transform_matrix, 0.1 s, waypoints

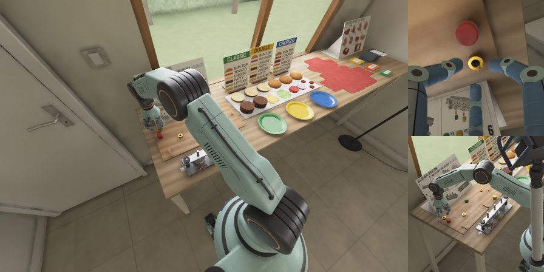R 608 159 59, -1 0 -100, 80 60 -1, 39, tips 0 -28 147, 23 14 146, -24 13 146. Base. Head -30 55. Camera 34 174 670, 50 -29 -82, -50 -87 0
matrix: -0.597 0.802 -0.007 0.608 0.802 0.597 -0.005 0.159 0.000 -0.008 -1.000 0.059; gripper: 0.039; thumb: 0.000 -0.028 0.147; index: 0.023 0.014 0.146; middle: -0.024 0.013 0.146
base: 0.000 0.000 0.000
head: -0.524 0.955

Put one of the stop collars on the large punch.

matrix: -0.594 0.805 -0.001 0.608 0.805 0.594 -0.002 0.160 -0.001 -0.002 -1.000 0.044; thumb: 0.000 -0.028 0.146
head: -0.518 0.952
